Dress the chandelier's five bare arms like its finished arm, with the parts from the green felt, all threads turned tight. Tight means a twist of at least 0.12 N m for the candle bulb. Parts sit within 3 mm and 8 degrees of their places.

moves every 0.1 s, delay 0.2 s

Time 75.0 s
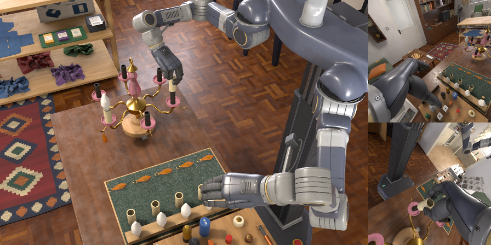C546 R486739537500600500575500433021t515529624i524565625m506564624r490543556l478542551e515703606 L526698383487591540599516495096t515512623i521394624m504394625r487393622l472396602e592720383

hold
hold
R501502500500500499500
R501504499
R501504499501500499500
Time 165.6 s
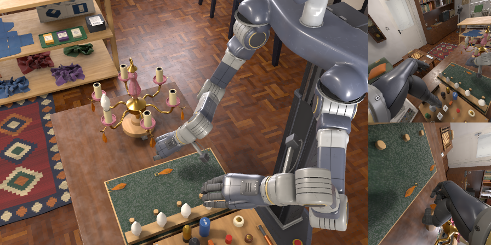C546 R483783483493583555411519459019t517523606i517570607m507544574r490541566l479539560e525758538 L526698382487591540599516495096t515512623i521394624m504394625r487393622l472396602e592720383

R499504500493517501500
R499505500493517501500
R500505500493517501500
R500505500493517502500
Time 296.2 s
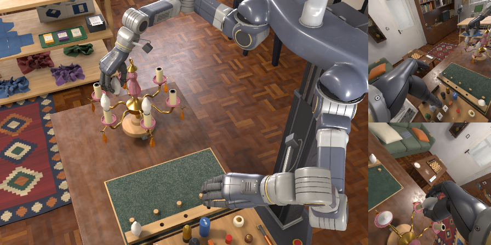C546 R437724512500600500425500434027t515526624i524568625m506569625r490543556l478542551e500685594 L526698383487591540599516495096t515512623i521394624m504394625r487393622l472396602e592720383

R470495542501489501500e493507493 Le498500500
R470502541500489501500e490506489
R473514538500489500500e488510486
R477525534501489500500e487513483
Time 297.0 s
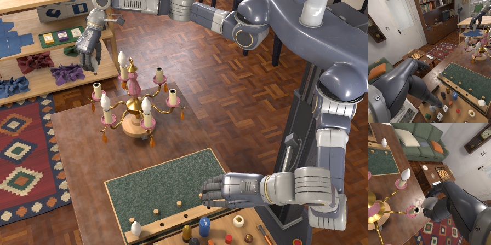C546 R412731545500600499451499413027t515526624i524568625m506569625r490543556l478542551e496694588 L526698383487591540599516495096t515512623i521394624m504394625r487393622l472396602e592720383

R501507501
R501501500500500500500
R501499500m500495499
hold
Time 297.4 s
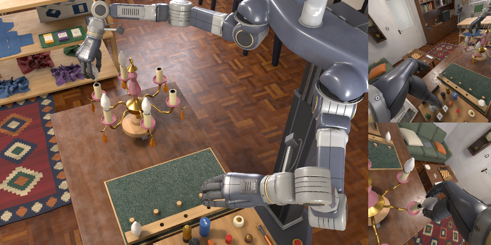C546 R411740546500600500454500411028t516526624i524568625m506569625r490543556l478542551e495698587 L526698383487591540599516495096t515512623i521394624m504394625r487393622l472396602e592720383

hold
hold
R502498500t499509498
R503499499
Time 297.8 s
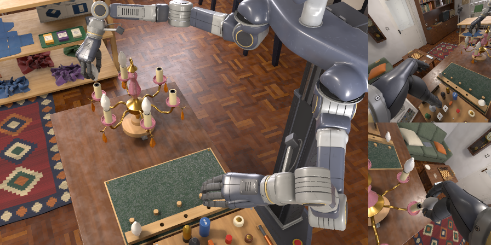C546 R411740546500600500455500411028t516526624i524568625m506569625r490543556l478542551e495698586 L526698383487591540599516495096t515512623i521394624m504394625r487393622l472396602e592720383

hold
hold
hold
R502500500500500501500
R503502499500500502500
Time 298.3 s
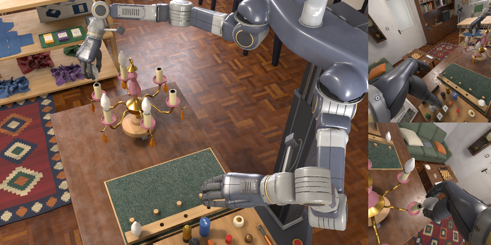C546 R411740546500600500455500411028t515526624i524568625m506569625r490543556l478542551e495698587 L526698383487591540599516495096t515512623i521394624m504394625r487393622l472396602e592720383

R503503499501500502500
R502503500
R501503499500500501500
R501503500
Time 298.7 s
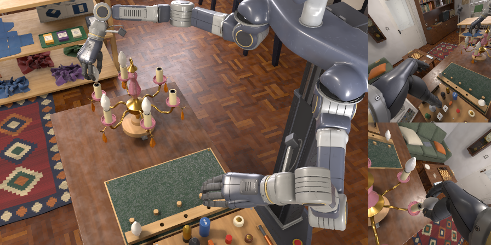C546 R412741546498600501455500411028t515526624i524568625m506569625r490543556l478542551e496699588 L526698383487591540599516495096t515512623i521394624m504394625r487393622l472396602e592720383

R501504500
R502504500
R502504500
R501503501
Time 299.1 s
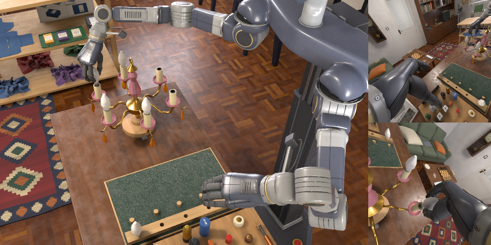C546 R412743546497600501454499411028t515526624i524568625m506569625r490543556l478542551e496701588 L526698383487591540599516495096t515512623i521394624m504394625r487393622l472396602e592720383

R501501500
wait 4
R501501500
hold
hold
R500500500500507500500t500513497i499494499m500493497
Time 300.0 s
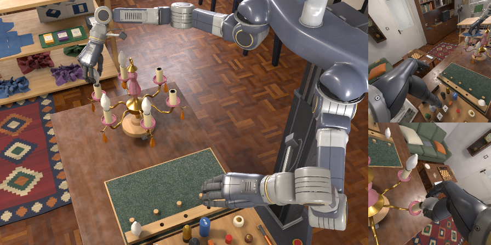C546 R412744546497600501454499411027t515526624i524568625m506569625r490543556l478542551e497701588 L526698383487591540599516495096t515512623i521394624m504394625r487393622l472396602e592720383

R500499500499516500500t501520495i499491498m500489496
R500499500499527500500t501522494i499490498m500489496e513497516
R500499500499536500500t501519495i499492498m500490497
R500499500499539501500t501515496i499494498m500492497
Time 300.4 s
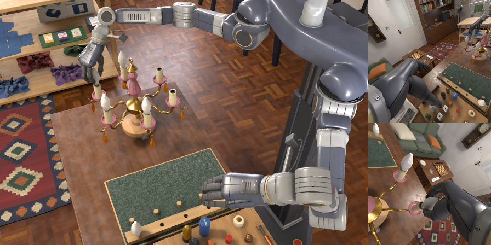C546 R412744546498600500440499420026t515526624i524567625m506568625r490543556l478542551e498702590 L526698383487591540599516495096t515512623i521394624m504394625r487393622l472396602e592720383

R500499500499539501500t501518495i499493498m500491497
R500499500499539501500t502520494i499492497m500489496
R500499501498540501500t502522494i498490498m500488496
R500499501498541501500
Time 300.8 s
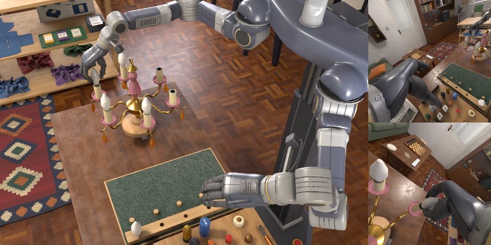C546 R412744545498600501406498467026t514526624i524567625m506568625r490543556l478542551e503697597 L526698383487591540599516495096t515512623i521394624m504394625r487393622l472396602e592720383

R500499501499544500500
R501499501499547500500t502522493e477491472
R501499501499549501500
R500499501499549501500e474498458
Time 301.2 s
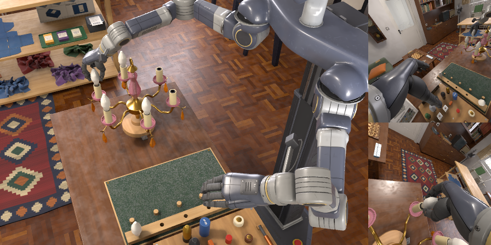C546 R411744545498600500405498531026t514527624i524567625m507568625r490543556l478542551e498692592 L526698383487591540599516495096t515512623i521394624m504394625r487393622l472396602e592720383

R501499502499549500500
R501499502499548500500t503520494i499492497m499489496e478501450
R502499501499539500500t501509498i499496499m500495498
R502499501499526500500t500499500i500501500m500501500
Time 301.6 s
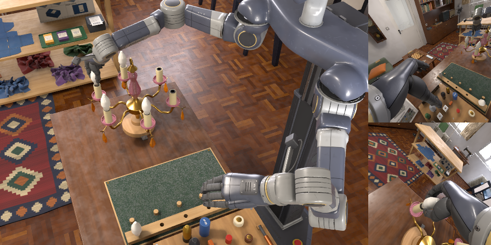C546 R411744545497600500451498587026t514526624i524566625m507568625r490543556l478542551e488691575 L526698382487591540599516495096t515512623i521394624m504394625r487393622l472396602e592720383

R502499501500508500500t500498500i500502500m500502500
R502499501501491500500t500498500i500503500m500503500
R502499501501472500500t500497500i500504500m500504500e509497529
R501499501501456500500t500496500i500504500r500498502l500499501
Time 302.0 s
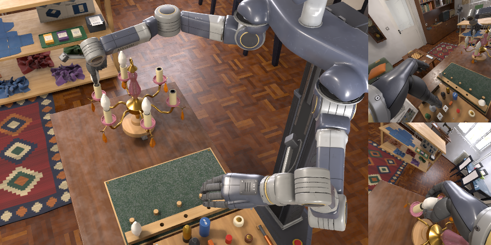C546 R411744545497600501477499597030t514524624i524568625m506570625r490543556l478542551e484692563 L526698382487591540599516494096t515512623i521394624m504394625r487393622l472396602e592720383

R502500501501448499500t501497500i500503500r500499504l501498505e523499550
R502501500501446499500t501499500l500499504
R501500500501446500500r500499506l500499503e526504540
R501500499501447500500l500500502e525503533
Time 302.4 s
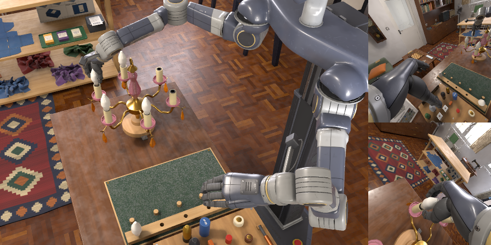C546 R411744546498600501422497562038t514520624i524573625m506574626r490541559l479540554e491690580 L526698383487591540598516495096t515512623i521394624m504394625r487393622l472396602e592720383

R501499499500452500500r500499505e519503523
R501498500500457500500r500500502l501500502
R501498501500460500500r500500502
R500499500500461500500l500500502
